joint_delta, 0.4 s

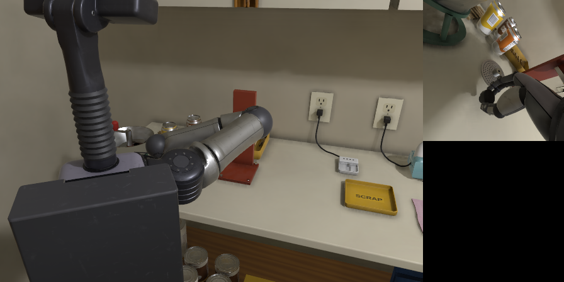R joints 111 63 57 137 -127 -91 119, 408 -201 43, 0 0 -100, 73 -68 0, 25, tips 12 20 104, 21 57 105, 6 58 106, -9 36 47. Torso joints 745. Base. Camera -572 -48 671, 86 -25 -44, -28 -96 -2

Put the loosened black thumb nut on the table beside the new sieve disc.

R477486485490477509529485t502516496i498492498m500492497r500500500 B500500500
